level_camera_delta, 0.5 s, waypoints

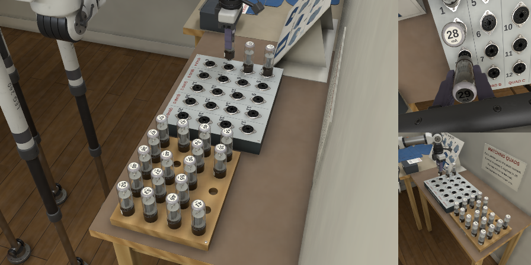R 86 723 1152, 1 100 1, -30 1 -96, 29. Base. Camera 861, -1 69 72, 100 1 0

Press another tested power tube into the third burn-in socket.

R499530500500500500490 B500500500
